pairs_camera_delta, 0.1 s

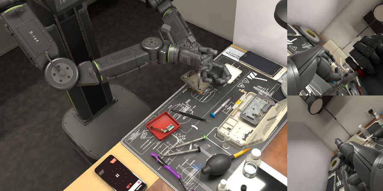R 225 -140 882, 94 -30 18, 34 66 -67, 0, tips 46 84 65, 19 39 47, 4 38 45, -11 35 39, -24 37 53. L 227 -38 903, -19 75 -63, -97 -8 21, 12, tips 14 -22 91, 14 -57 92, 5 -36 62, -9 -34 55, -18 -33 50. Base. Camera 763, -11 -65 -75

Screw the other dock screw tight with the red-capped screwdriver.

R: position x=+0 y=+1 z=+2 thumb thumb_x=+0 thumb_y=+0 thumb_z=+0 index index_x=+1 index_y=+2 index_z=+0 middle middle_x=+0 middle_y=+2 middle_z=+0 ring ring_x=+0 ring_y=+1 ring_z=-1 little little_x=+0 little_y=+1 little_z=+0 | L: position x=+0 y=+0 z=+0 rotation rx=+0.0 ry=-0.1 rz=-0.1 grip=-1 thumb thumb_x=+0 thumb_y=-1 thumb_z=+0 index index_x=+0 index_y=+0 index_z=+0 middle middle_x=+0 middle_y=+0 middle_z=+0 ring ring_x=+0 ring_y=+0 ring_z=+0 little little_x=+0 little_y=+0 little_z=-1 | base forward=+0 left=+0 turn_left=+0.0
